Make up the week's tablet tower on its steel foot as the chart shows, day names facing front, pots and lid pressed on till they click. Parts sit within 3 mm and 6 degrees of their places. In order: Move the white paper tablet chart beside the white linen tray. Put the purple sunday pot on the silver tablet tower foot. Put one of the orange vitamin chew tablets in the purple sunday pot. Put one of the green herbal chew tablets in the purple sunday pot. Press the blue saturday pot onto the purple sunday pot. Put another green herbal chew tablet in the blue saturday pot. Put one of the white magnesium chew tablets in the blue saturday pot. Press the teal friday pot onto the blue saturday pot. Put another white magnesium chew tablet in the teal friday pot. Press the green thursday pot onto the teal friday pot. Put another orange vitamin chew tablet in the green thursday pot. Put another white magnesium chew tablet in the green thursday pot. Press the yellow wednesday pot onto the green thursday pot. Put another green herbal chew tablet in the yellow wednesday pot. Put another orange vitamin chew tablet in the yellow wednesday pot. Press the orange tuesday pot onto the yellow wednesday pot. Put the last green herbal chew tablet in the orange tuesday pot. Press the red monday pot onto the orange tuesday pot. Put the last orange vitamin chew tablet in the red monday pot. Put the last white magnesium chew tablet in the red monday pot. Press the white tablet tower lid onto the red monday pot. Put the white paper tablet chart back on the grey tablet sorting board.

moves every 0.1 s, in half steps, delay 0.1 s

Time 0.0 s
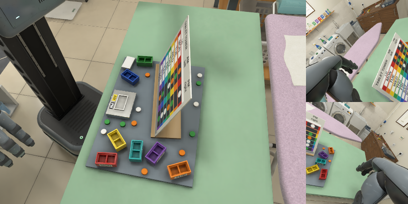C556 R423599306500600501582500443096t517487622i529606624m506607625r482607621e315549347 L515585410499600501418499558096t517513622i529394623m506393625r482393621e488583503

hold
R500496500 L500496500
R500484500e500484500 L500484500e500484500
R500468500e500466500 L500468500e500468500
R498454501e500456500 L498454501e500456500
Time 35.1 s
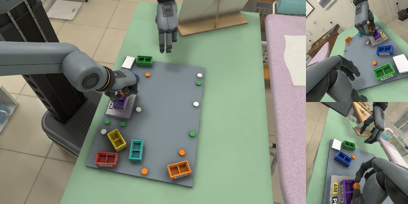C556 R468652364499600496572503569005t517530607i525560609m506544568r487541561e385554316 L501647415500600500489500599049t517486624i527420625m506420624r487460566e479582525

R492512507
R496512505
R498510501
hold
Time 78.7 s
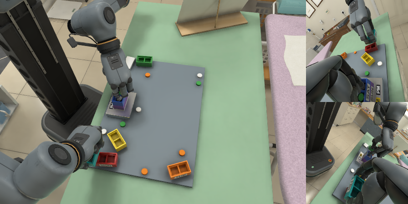C556 R450646314500600500520500598051t517514623i527581625m506582625r486543556e381551315 L465646360500600500459500591000t523456580i524452624m506456575r487460567e469618470

L505502497
L503502498
L502502499
L502502499
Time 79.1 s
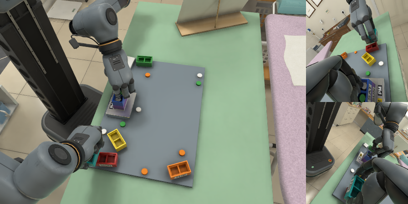C556 R450646314500600500520500598051t517514623i527581625m506582625r486543556e381551315 L466647360500600500459500591000t523456580i524452624m506456575r487460567e469618470

L502504499
hold
L500504500
hold
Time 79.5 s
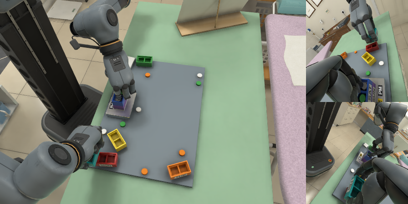C556 R450646314500600500520500598051t517514623i527581625m506582625r486543556e381551315 L467647359500600500459500591000t523456580i524452624m506456575r487460567e469618470

L501504502
L499502503
L498498501
L498488501
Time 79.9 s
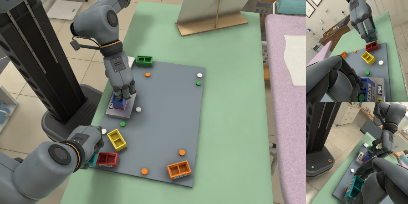C556 R450646314500600500520500598051t517514623i527581625m506582625r486543556e381551315 L467648360500600500459500591000t523456580i524452624m506456575r487460567e469618470

L498478501e510492497
L498472501
L500470500
L500482500
